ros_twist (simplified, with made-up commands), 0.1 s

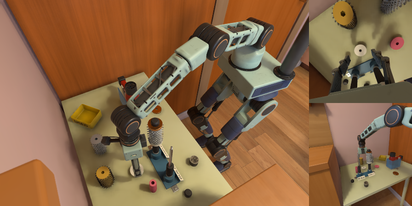R 656 252 849, -1 0 -100, -8 -100 0, 80. Camera 687 610 1606, -20 -62 -76, -94 33 -2

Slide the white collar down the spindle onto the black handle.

twist: {linear: {x: 0.003, y: -0.004, z: -0.076}, angular: {x: 0.00, y: 0.00, z: 0.00}}
gripper: {position: 0.080}
